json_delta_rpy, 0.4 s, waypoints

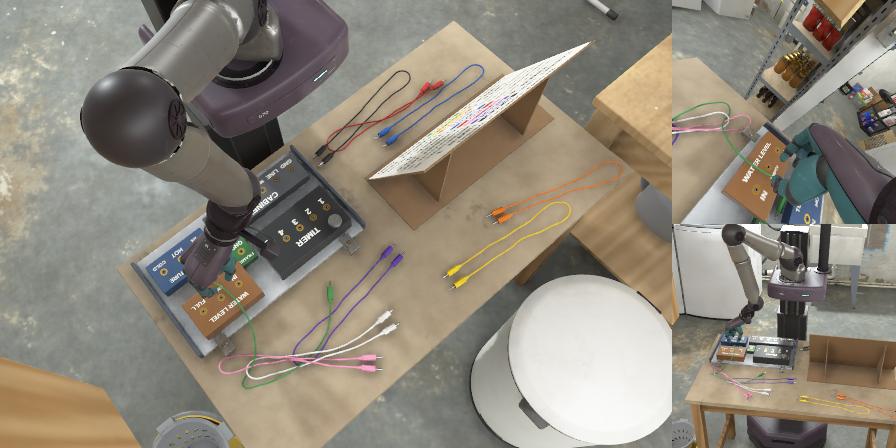R 257 -254 95, 0 0 -100, 12 -99 0, 11, tips 15 29 124, 15 66 125, 6 44 74, -10 41 66, -21 39 60. Base. Camera 677 -249 1149, -33 21 -92, 63 77 -5

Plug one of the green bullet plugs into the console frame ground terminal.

{"arm": {"position": {"x": -10.6, "y": -2.4, "z": -19.5}, "thumb": {"thumb_x": -0.3, "thumb_y": -0.8, "thumb_z": 0.0}, "index": {"index_x": 0.2, "index_y": 0.4, "index_z": 0.3}, "middle": {"middle_x": 0.0, "middle_y": 0.1, "middle_z": 0.0}, "ring": {"ring_x": 0.0, "ring_y": 0.0, "ring_z": 0.1}, "little": {"little_x": -0.6, "little_y": 0.0, "little_z": 0.2}}, "base": {"forward": -0.2, "left": -0.1, "turn_left": 0.0}}
